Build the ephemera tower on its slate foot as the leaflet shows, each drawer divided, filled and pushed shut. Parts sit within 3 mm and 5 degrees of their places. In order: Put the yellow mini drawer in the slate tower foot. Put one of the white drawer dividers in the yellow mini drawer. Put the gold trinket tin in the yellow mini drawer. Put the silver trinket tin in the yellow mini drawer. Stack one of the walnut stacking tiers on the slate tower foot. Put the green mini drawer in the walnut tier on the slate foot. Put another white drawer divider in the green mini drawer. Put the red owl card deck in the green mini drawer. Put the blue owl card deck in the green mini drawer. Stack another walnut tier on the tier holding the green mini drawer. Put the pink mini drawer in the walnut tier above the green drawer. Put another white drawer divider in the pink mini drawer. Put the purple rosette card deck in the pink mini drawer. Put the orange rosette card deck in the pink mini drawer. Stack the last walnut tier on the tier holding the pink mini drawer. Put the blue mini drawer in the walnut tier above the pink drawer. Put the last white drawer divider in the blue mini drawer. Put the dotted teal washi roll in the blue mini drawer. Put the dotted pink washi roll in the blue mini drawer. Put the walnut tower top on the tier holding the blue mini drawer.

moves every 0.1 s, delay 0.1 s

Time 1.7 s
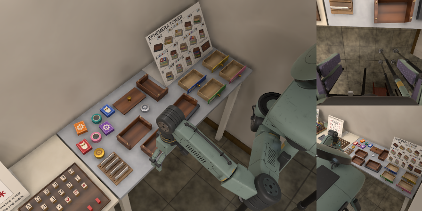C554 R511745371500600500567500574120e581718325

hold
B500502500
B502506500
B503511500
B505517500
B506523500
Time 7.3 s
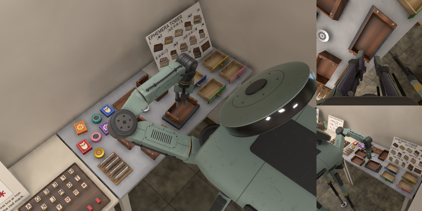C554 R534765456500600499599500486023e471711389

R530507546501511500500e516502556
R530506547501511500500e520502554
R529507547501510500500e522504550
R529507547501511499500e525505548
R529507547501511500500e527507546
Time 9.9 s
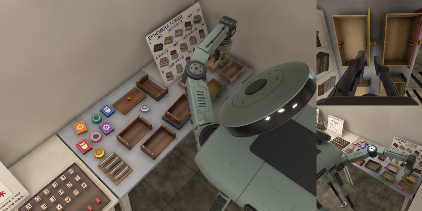C554 R588783535500600500571500429023e541728458

R499517501500499500500
R499517500
R500515500
R500512500500500500477
R500507500
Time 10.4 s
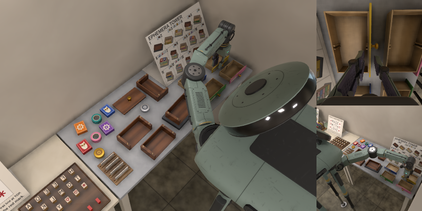C554 R588791535500600500571500430023e540732458

R500503500
hold
hold
R500491500
R499480497
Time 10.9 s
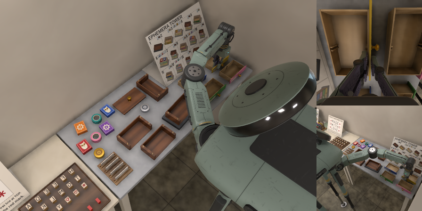C554 R588791535500600500571500430006e540732458

R494469488e484479494
R488466477
R482471465500499499500
R479481457
R476488453500498499500e447488476
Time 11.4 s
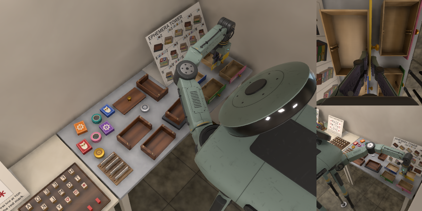C554 R581777522501600502572501430006e522723452

R476490452e451489473
R476490451499499499500e455489471
R476491451499499499500e458491469
R476491452499498499500e461493468
R477492452e464492466
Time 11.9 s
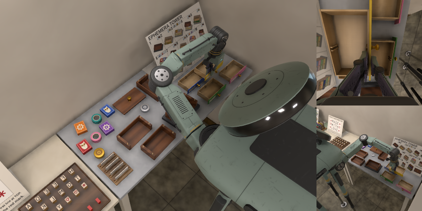C554 R568772497502600503574501432006e498718437

R476494451500499499500
R476495450500499499500
R476497451500499499500e468499459
R476499452e471499458
R476500451499498500500e472501455
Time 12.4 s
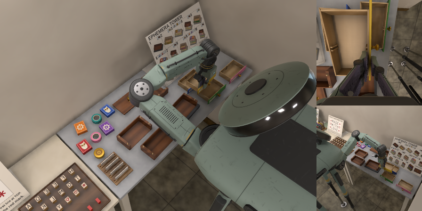C554 R555770472503600504575501434006e481716416

R476500451500498499500e475505453
R476500451e476506449
R477500452500499499500e479508448
R479503456e484509451
R482506463
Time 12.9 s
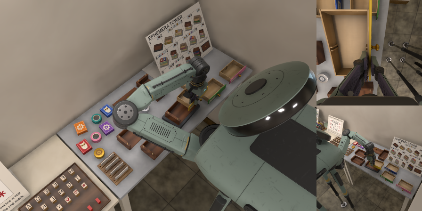C554 R544770450504600506577501436006e468719390

R488510476499499500500
R494511489
R498508496
R500503499
hold
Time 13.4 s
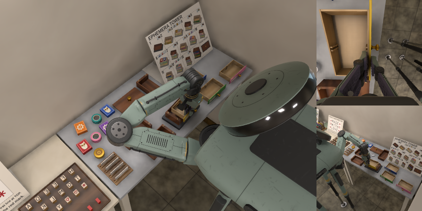C554 R539774441504600505577500436006e466723382

hold
R500502501501499499500
R500505501
R500507500
R500507500
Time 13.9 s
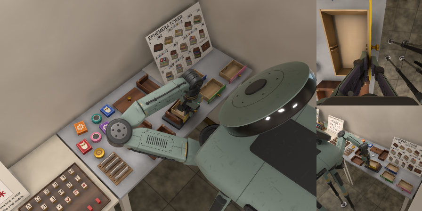C554 R539777441505600506578500437006e466724382

R499506499
R499505498
R499505498
R500506499
R500509501499500502500
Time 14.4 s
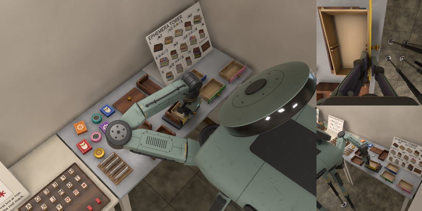C554 R539779441505600506578500437006e465726381

R500512501497500503500
R501513501496500503500
R500512501497500503500
R496508504e502498506
R492505507e501499500
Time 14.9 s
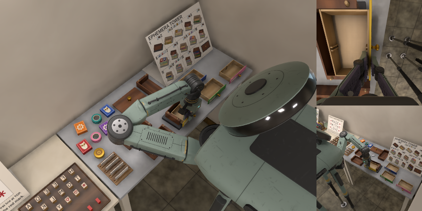C554 R539785442500600501578501437006e466725387

R491501507
R492500506
R495500504
hold
hold
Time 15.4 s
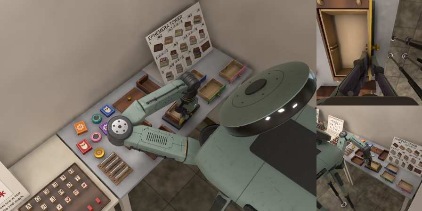C554 R536786444500600501578500437006e466726386

R500500500500500500514
hold
hold
hold
hold
hold
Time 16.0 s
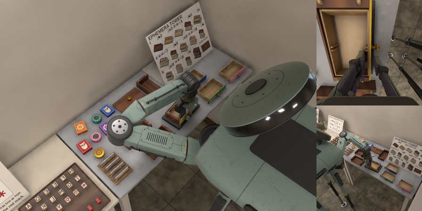C554 R536786444500600501578500437020e466726386

R500498500
R500491500
R499481500500500500496
R493474495
R485472487
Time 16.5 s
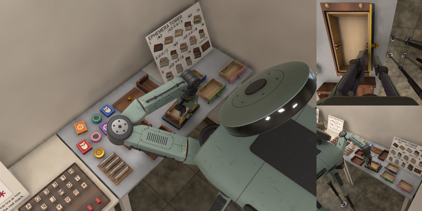C554 R535779444500600501578500437016e466724384

R474480477e497498458
R465490469499501500500e497507445
R460498466499502500500e499516438
R460501465e504517436
R460502465e513502434
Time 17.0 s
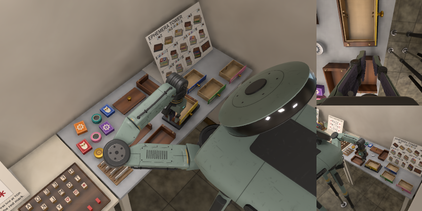C554 R515774427501600501577500436016e465728356

R460502464499501501500e517502434
R460503464499502501500e522500437
R460503466e525500442
R460503466499501500500e526505449
R460503465500501500500e530501454
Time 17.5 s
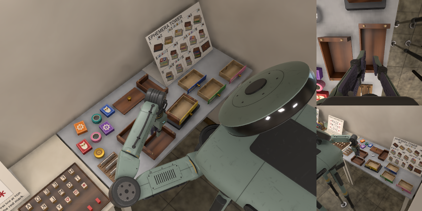C554 R493775409501600501575500434016e477729324

R459503465500502501500e532495457
R460502465e528500467
R461502465499501501500e525505471
R459503465499501500500e526494474
R460503466e522492481
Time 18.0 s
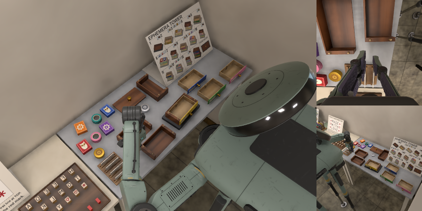C554 R474776393501600501574500432016e491729305

R461503467499501501500e517500485
R464506469500501501500e513508488
R468509473500501501500e510510490
R480512483e505509495
R491513492e502507498
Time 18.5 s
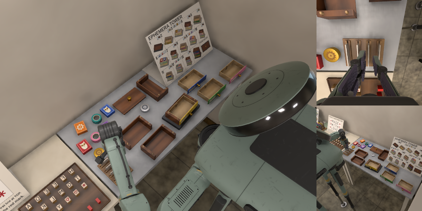C554 R457780378501600501572500431016e498732299

R497509498
hold
hold
hold
hold
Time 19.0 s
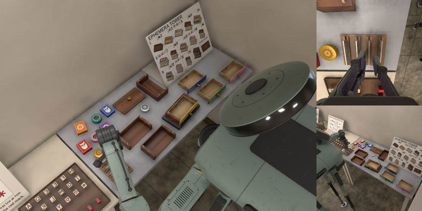C554 R456782378500600500572500431016e498733298

R501508502500501500500
R502516504
R502519503499501500500
R501516501499500500484
R500510500500500500500
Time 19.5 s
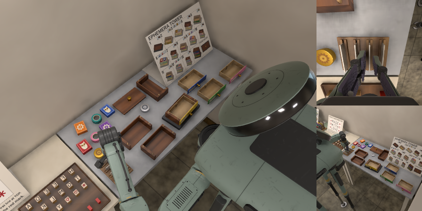C554 R457790379500600499572499430013e497737299

R500505500
hold
hold
R500499500
R500490500
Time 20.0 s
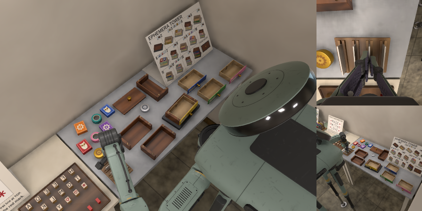C554 R457790379500600500572500430002e497737299

R502480502500501500500e499487502
R510471511500506501500e496482505
R520470521499511501500e491481509
R529478530499516501500e485486515
R535486537499520500500e480489519
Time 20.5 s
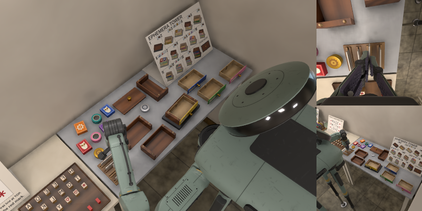C554 R464778387498600499561500421002e494730302

R537492539499521500500e476493524
R537494540500521500500e475492528
R538495541500522501500e473492532
R538495540500522501500e473491537
R538495540500522501500e473490541
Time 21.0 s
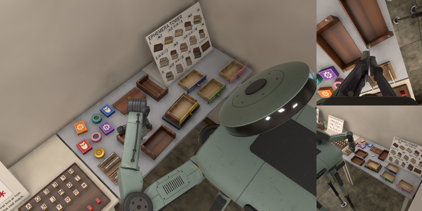C554 R486774409495600498522500403002e481725318

R539495541500522501500e473490546
R538494541500522501500e475488550
R538495540500522500500e479488554
R538495541501522500500e483488557
R538495541501521501500
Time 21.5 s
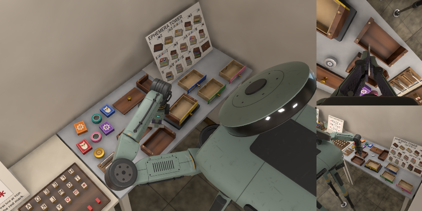C554 R506771430493600501483499402002e469718346

R539496541501522501500
R538498540501522501500e495493562
R538500541501522501500e500491562
R538501540502521501500e504494560
R534505536502519501500e506500554
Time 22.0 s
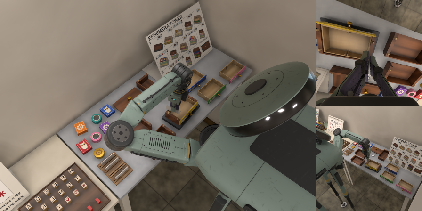C554 R525770448491600504450499414002e468713380

R528509530501516500500e506503543
R516513518501509500500
R506513507501504500500
R501509501
hold
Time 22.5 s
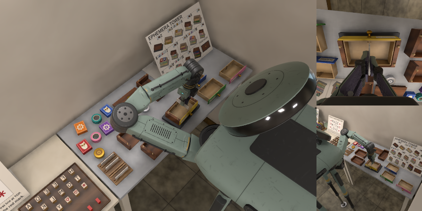C554 R533776456492599507437500423002e470715393

hold
R499500500
hold
R499502500
R499504500500499500500
R500505499
R500504499
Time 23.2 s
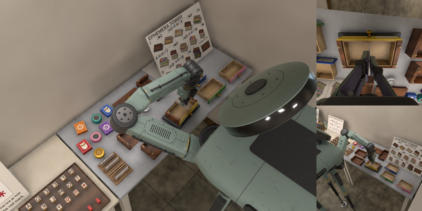C554 R533777456492599507437500422002e470716392

R501503499
R502503499
R501505499
R500506500
R499506500499500498500
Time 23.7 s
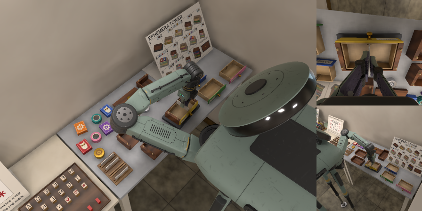C554 R533779456492599507437500422002e470717393

R499505501497500496500
R499505501496500495500
R499505502497500496500
R499505501498500497500
R499505501498500497500
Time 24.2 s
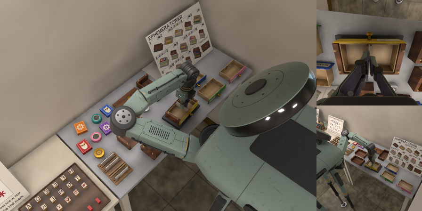C554 R533782457499600501437500422002e469721393

R499506500
R499506500
R500505500e500499500
R500504500e501498501
R500503500
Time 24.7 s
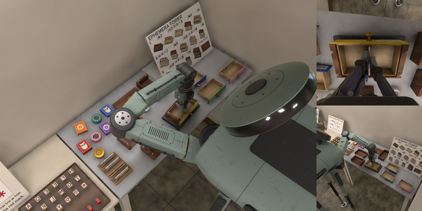C554 R532785457500600500437500422002e468722393

hold
hold
R500500500500500500514
R500500500500500500509
hold
